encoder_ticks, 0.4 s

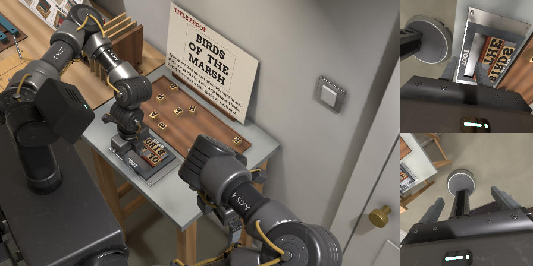R joints 131 31 -89 137 -77 40 -159, 343 -177 1259, 0 0 -100, 0 -100 0, 110. L joints 81 49 -113 129 -69 -23 89, 352 309 899, 0 0 -100, 98 22 0, 42. Torso joints 836. Camera -18 -676 2347, 33 52 -79, 86 -51 1
3543,2400,1038,3607,1174,2506,244,110,2970,2607,759,3510,1260,1785,3061,42,836

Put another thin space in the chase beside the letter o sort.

3544,2400,1038,3605,1173,2507,241,110,3026,2519,778,3358,1264,1900,2821,17,835
